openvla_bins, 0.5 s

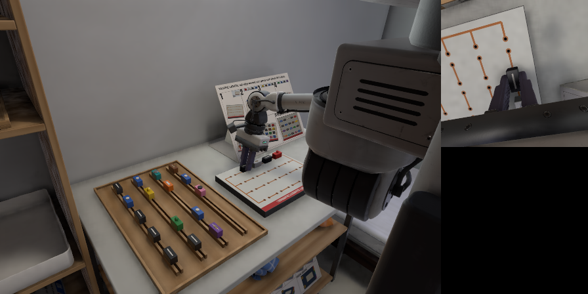R 86 63 938, -18 93 33, -61 -37 70, 17. Base. Camera 522, 2 -89 -45

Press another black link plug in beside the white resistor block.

128 129 128 129 128 128 0 128 128 128
